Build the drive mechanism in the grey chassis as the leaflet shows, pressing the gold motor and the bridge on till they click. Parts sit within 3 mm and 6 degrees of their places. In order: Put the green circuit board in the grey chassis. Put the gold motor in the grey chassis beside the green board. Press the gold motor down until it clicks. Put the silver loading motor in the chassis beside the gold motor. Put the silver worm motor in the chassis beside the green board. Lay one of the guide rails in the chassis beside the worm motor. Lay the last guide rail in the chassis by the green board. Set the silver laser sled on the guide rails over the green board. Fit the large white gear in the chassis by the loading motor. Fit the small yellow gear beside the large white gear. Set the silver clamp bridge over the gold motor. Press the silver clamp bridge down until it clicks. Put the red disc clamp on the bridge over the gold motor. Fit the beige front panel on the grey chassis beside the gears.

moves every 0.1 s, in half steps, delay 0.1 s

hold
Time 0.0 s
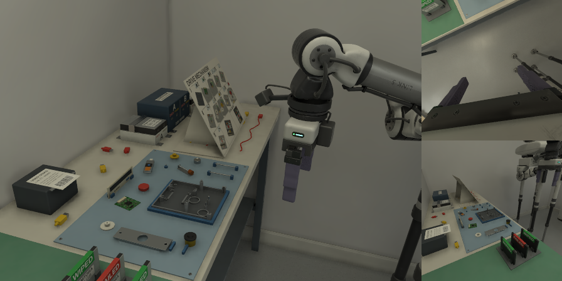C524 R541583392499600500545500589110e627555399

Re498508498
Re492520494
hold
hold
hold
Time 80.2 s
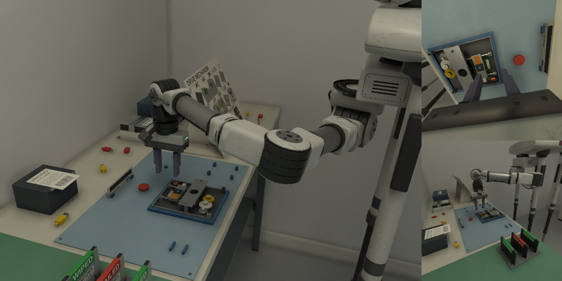C524 R471626473499600501405499533043e538579408

R421542532
R441544525
R466536515
R484526508
hold
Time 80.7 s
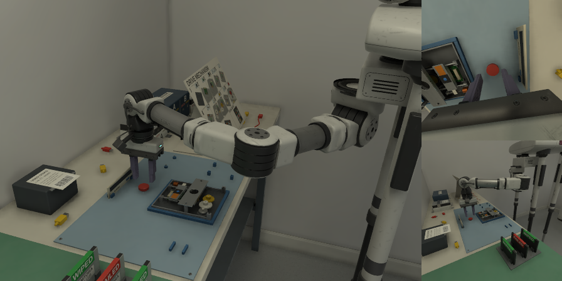C524 R455635479499600501405499533043e525584421

hold
R500502500
hold
hold
hold
R500510500
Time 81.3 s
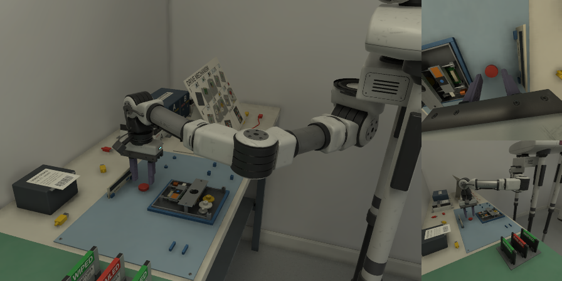C524 R455637480499600501405499533043e525585421

R500520500
R500522500
R500518500
R500514498
R500510498
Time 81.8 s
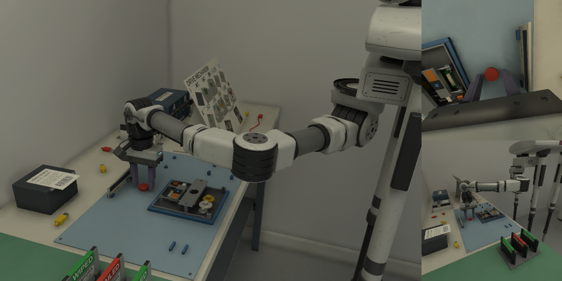C524 R455641480499600501405499533043e525586421

R500504500
hold
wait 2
R500500500498500500485
hold
R500500500500500500500
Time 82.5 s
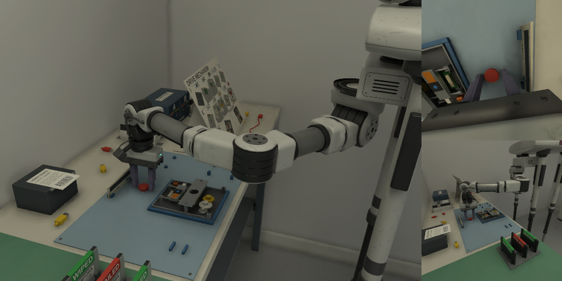C524 R455642479499600500405499533043e525587421

hold
hold
hold
R500494500
R502482498500500500495
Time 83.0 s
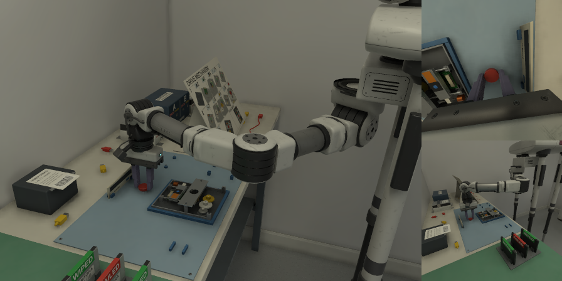C524 R455642479499600500405499533031e525587421

R514466494
R534454487
R559450475
R585460464
R601472457
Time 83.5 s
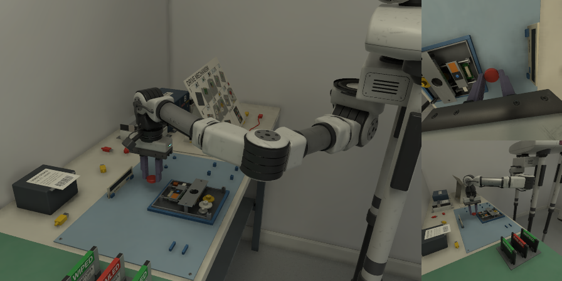C524 R462633477498600500405498533031e530582416

R609486455
R601496459
R585506466
R561512476
R536514487e528520481
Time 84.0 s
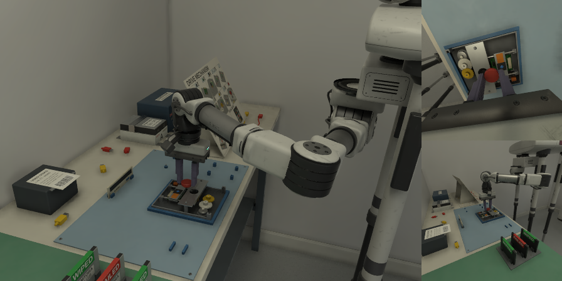C524 R489630465498600500405498533031e549581399

R516512494e512514492
hold
R502502500
hold
R500500500
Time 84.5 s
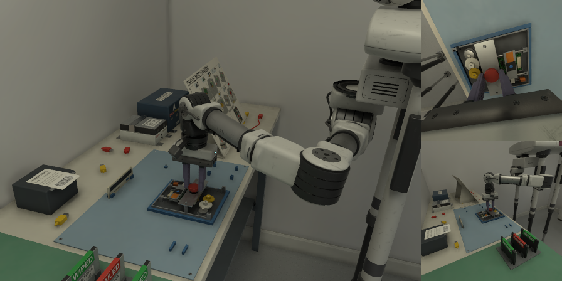C524 R492632464499600500405499533031e553583397

R500502500
R500504500
R500508500502500500500
R500510500
R500510500
R500508502
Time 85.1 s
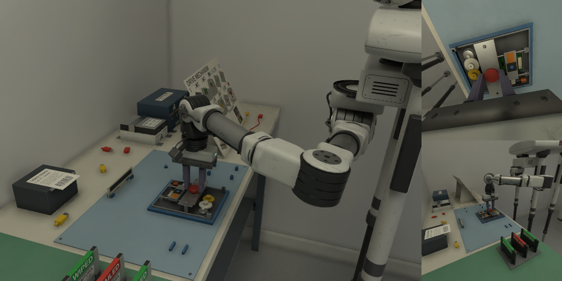C524 R492633464499600501405499533031e553584396

R500506502
hold
hold
R500502500500500500510
R500502500500500500508
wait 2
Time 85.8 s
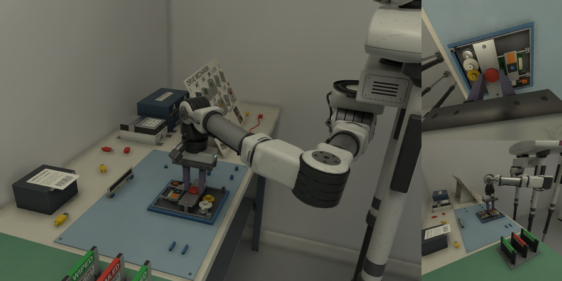C524 R492635464499600500405499533031e553584396

hold
hold
R500494500
R498480500
R482472506
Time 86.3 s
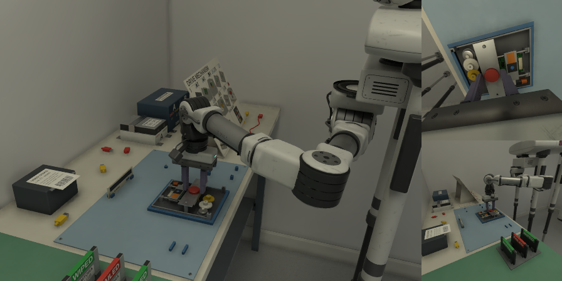C524 R492634464499600501405499533039e553584396

R452470517
R421474526
R399482533
R387490537
R383496539
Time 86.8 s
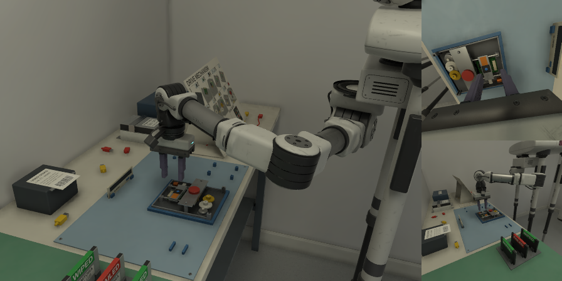C524 R474627470499600501405499533039e541580405

R383502541
R383506539
R393510535
R409516530498500502500
R433520522
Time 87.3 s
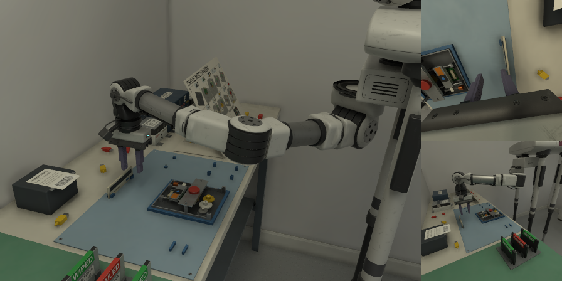C524 R445628480499600501405499533039e521579427

R462520513
R482514504
R494506500
R498502500
hold
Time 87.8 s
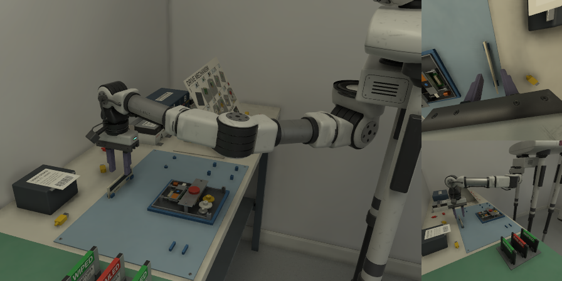C524 R438631483499600500405499533039e516581437

hold
R500508500500500500476
R500516500
R498520500
R498516500
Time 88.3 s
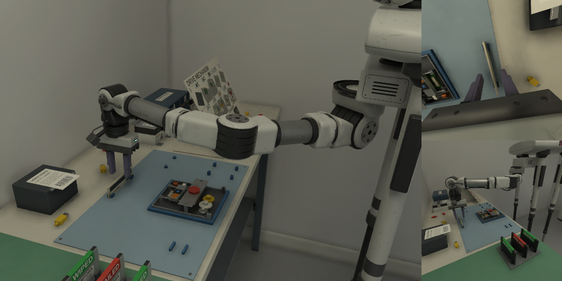C524 R437634483499600500405499533039e516582437

R500512500
hold
R500504500
R500502500
hold
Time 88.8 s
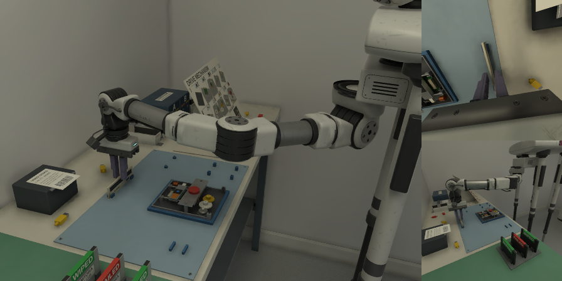C524 R437636483499600500405499533015e516583437

hold
R500500500500498500485
hold
hold
hold
hold
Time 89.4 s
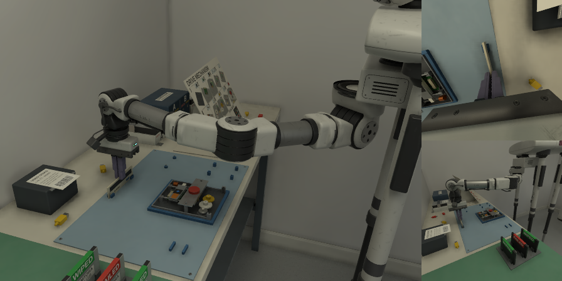C524 R437636483499600500405499532003e516583437

hold
R500490500
R500474500
R516458494
R542448485
R575450474
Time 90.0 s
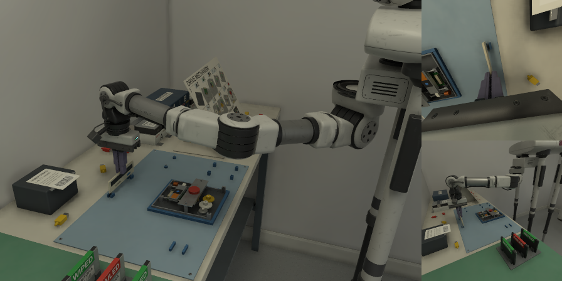C524 R440630482499600500405499532003e517581436

R603462465
R619474459e571496402
R625484457
R627490457
R627494457
